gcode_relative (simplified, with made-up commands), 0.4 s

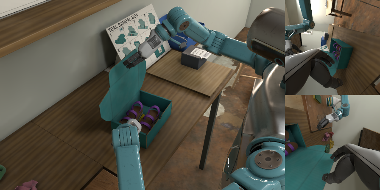R 563 -99 320, 72 -6 -69, 8 100 0, 56, tips 15 11 124, 21 82 125, 4 82 125. L 499 134 162, 62 -14 -77, 16 99 -5, 56, tips 15 -11 125, 21 -82 126, 4 -82 126. Base. Camera 163 681 853, 33 -71 -62, -91 -42 -1

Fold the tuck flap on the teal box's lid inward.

T1 G91 G1 X47.7 Y-5.5 Z19.9 A-0.6 B-7.3 C-0.5 S55.4
T2 G91 G1 X18.4 Y-16.2 Z-2.0 A1.5 B-6.1 C-5.4 S56.2
